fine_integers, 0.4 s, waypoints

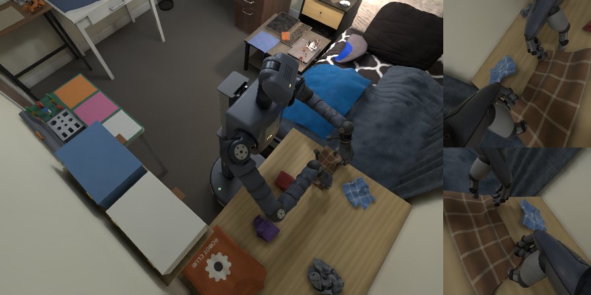R 450 81 12, -6 -3 -100, 90 44 -7, 33, tips 15 23 124, 21 71 125, 4 72 125, -13 72 121, -28 73 109. L 469 263 13, -5 5 -100, -81 58 7, 34, tips 15 -22 125, 21 -72 125, 4 -72 125, -12 -72 122, -28 -74 109. Base. Camera 301 -566 1310, -29 33 -90, 79 62 -3
45002,8071,1231,-16426,-26308,878,3341,1477,2288,12403,2103,7100,12544,405,7158,12496,-1266,7218,12123,-2768,7344,10930,46863,26336,1341,14308,-27652,-1059,3445,1514,-2216,12450,2089,-7159,12513,408,-7164,12544,-1240,-7182,12162,-2797,-7362,10906,0,0,0

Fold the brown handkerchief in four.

45019,8046,2840,-16473,-26374,840,4473,1477,1738,12403,2103,7650,12544,405,7608,12496,-1266,7668,12123,-2768,7894,10930,46883,26334,2988,14130,-27764,-875,4428,1514,-1766,12450,2089,-7609,12513,408,-7614,12544,-1240,-7782,12162,-2797,-7962,10906,1,1,-2
